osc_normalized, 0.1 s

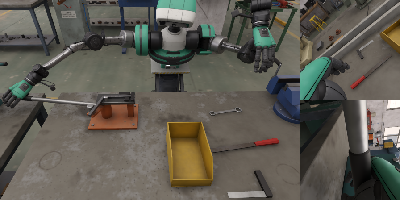R 495 -877 49, 13 -71 -69, 98 -2 21, 21, tips 15 29 124, 21 65 125, 4 65 125, -12 65 122, -27 68 109. L 567 264 326, 1 0 -100, -100 0 -1, 96, tips 15 12 123, 21 -106 124, 4 -106 125, -13 -107 122, -28 -104 102. Camera 1270 -167 707, -77 1 -64, 1 100 0

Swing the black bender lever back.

[0.002, -0.001, 0.001, 0.000, 0.000, 0.000, 0.86, 0.000, 0.000, 0.000, 0.000, 0.000, 0.000, 0.000, 0.000, 0.000, 0.000, 0.000, 0.000, 0.000, 0.000, 0.000, 0.000, 0.000, 0.000, 0.000, 0.000, 0.000, -1.00, 0.000, 0.000, 0.000, 0.000, 0.000, 0.000, 0.000, 0.000, 0.000, 0.000, 0.000, 0.000, 0.000, 0.000, 0.000]
